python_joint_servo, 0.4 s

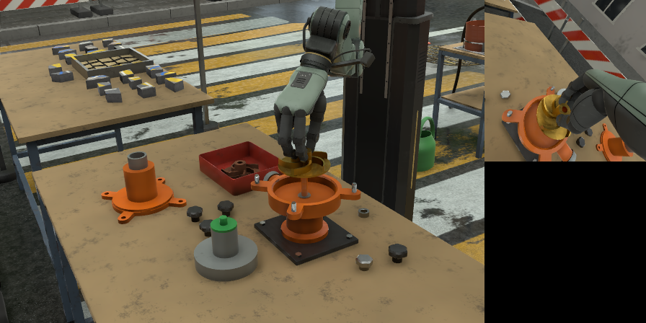R joints -26 18 103 -14 -87 20, 630 230 990, 0 0 -100, 100 4 0, 22, tips 19 37 148, 31 77 150, 8 77 150, -13 52 67. Torso joints 734. Base. Camera 1483 853 1440, -66 -62 -41, -67 74 -5
arm.servo_j([-0.448, 0.315, 1.805, -0.241, -1.513, 0.345])
arm.gripper.move(0.022)
arm.move_thumb(0.019, 0.037, 0.148)
arm.move_index(0.031, 0.077, 0.150)
arm.move_middle(0.008, 0.077, 0.150)
arm.move_ring(-0.013, 0.052, 0.067)
torso.move(0.734)
base.move(0.000, 0.000, 0.000)

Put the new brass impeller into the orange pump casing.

arm.servo_j([-0.444, 0.289, 1.768, -0.241, -1.450, 0.358])
arm.gripper.move(0.007)
arm.move_thumb(0.022, 0.065, 0.138)
arm.move_index(0.028, 0.062, 0.145)
arm.move_middle(0.007, 0.063, 0.144)
